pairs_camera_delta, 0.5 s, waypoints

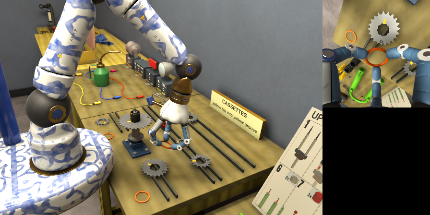R 13 117 830, -25 91 33, 83 3 55, 37, tips 0 -26 132, 23 14 132, -23 14 132. Base. Camera 603, 2 -89 -46

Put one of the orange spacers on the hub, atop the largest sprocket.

position x=-64 y=-101 z=+42 rotation rx=+4.7 ry=+1.3 rz=-7.4 grip=-15 thumb thumb_x=+0 thumb_y=+5 thumb_z=-2 index index_x=-8 index_y=-3 index_z=-3 middle middle_x=+9 middle_y=-3 middle_z=-4 | base forward=+0 left=+0 turn_left=+0.0
